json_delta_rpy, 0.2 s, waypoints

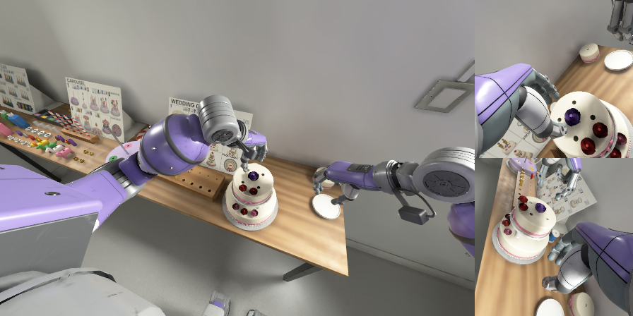R 386 -131 245, 0 1 -100, 50 86 0, 30, tips 15 24 125, 23 69 125, 6 70 125, -10 40 66. L 411 91 264, -2 -1 -100, -92 38 2, 44, tips 15 -17 125, 24 -76 126, 6 -76 126, -10 -40 66. Base. Head 20 48. Camera 100 26 635, 63 23 -74, 34 -94 0

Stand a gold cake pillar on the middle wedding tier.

{"right": {"position": {"x": -0.2, "y": 0.1, "z": 0.5}, "grip": 0.31, "thumb": {"thumb_x": -0.2, "thumb_y": -0.1, "thumb_z": 0.0}, "index": {"index_x": 0.0, "index_y": -0.8, "index_z": 0.0}, "middle": {"middle_x": 0.0, "middle_y": 0.2, "middle_z": 0.1}, "ring": {"ring_x": 0.0, "ring_y": -0.4, "ring_z": -0.1}}, "left": {"position": {"x": -2.2, "y": 33.8, "z": 12.7}, "rotation": {"roll": 0.0, "pitch": 0.0, "yaw": 1.8}, "thumb": {"thumb_x": 0.1, "thumb_y": 0.6, "thumb_z": 0.0}, "ring": {"ring_x": 0.0, "ring_y": 0.3, "ring_z": -0.2}}, "base": {"forward": -0.1, "left": 0.1, "turn_left": 0.0}}
